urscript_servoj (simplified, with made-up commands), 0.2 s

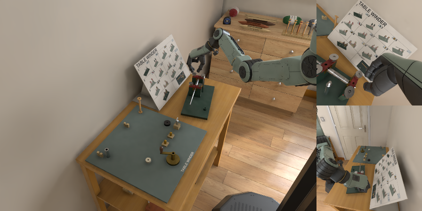R joints 57 49 49 32 -80 -60, 570 -540 113, 0 1 -100, 100 5 0, 15, tips 19 39 148, 31 73 150, 8 72 150, -13 49 79. Torso joints 673. Base. Camera 331 762 976, 26 -70 -66, -94 -34 -2
servoj([0.9925, 0.8577, 0.8593, 0.5583, -1.3917, -1.0465])
rq_move(222)
set_thumb([0.019, 0.039, 0.148])
set_index([0.031, 0.073, 0.150])
set_middle([0.008, 0.072, 0.150])
set_ring([-0.013, 0.049, 0.079])
set_torso([0.673])
set_base([0.000, 0.000, 0.0000])

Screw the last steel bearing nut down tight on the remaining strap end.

servoj([0.9588, 0.7829, 1.0081, 0.5388, -1.4298, -0.9815])
set_thumb([0.020, 0.039, 0.149])
set_index([0.030, 0.073, 0.149])
set_middle([0.008, 0.073, 0.150])
